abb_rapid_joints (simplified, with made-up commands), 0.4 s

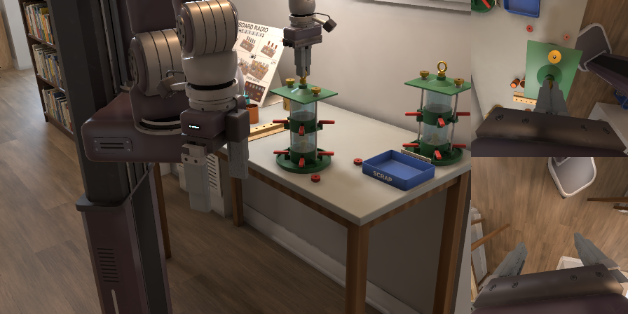R joints 58 -14 34 122 1 38 -38, 190 -394 330, 0 0 -100, 34 94 1, 94. L joints 42 2 32 120 0 25 92, 263 371 275, 0 1 -100, -72 -70 -1, 5. Torso joints 814. Base. Camera 345 -1055 686, -18 89 -42, 98 17 -6
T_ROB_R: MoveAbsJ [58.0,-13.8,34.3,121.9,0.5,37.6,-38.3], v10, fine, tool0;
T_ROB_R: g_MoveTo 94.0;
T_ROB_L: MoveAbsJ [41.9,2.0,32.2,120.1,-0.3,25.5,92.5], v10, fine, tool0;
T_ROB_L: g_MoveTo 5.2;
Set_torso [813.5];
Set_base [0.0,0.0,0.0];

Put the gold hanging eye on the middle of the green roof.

T_ROB_R: MoveAbsJ [57.9,-13.9,34.2,121.9,0.5,37.7,-38.2], v10, fine, tool0;
T_ROB_L: MoveAbsJ [42.1,2.2,32.4,120.2,0.2,25.0,53.6], v10, fine, tool0;
T_ROB_L: g_MoveTo 0.2;
